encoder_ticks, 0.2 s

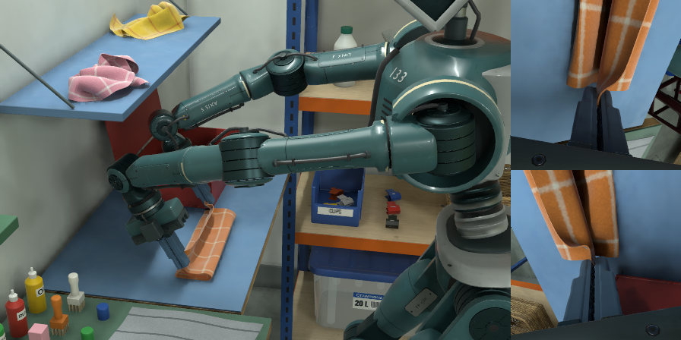R joints 82 6 -114 34 -65 95 -66, 523 -148 42, -45 -6 -89, 89 0 -45, 2. L joints 82 5 -114 36 -61 94 -63, 512 117 41, -47 1 -88, -88 0 47, 2. Torso joints 387. Base. Camera 156 1268 799, 16 -89 -42, -98 -18 0
2976,2116,748,2431,1308,3132,1301,2,2975,2104,752,2454,1348,3117,1334,2,387,0,0,2048

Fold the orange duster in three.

2973,2112,746,2422,1302,3122,1297,0,2973,2101,750,2442,1342,3110,1328,0,387,0,0,2048
